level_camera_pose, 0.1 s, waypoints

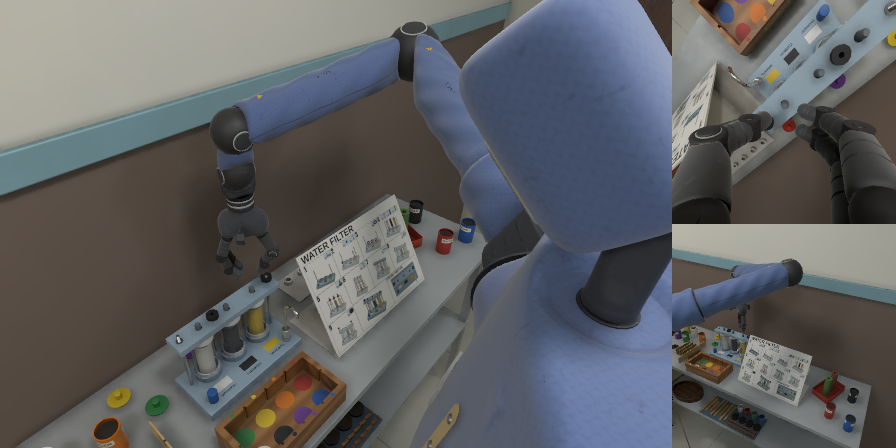R -199 705 799, 0 100 0, -100 0 -5, 32, tips 0 -28 177, 15 27 178, -15 27 178. Base. Camera 1822, 1 58 81, 100 -2 0
R450676450500600500400500495032t500500500i500500500m500500500 B500500500

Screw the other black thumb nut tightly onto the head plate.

R443678442500600500436500423033
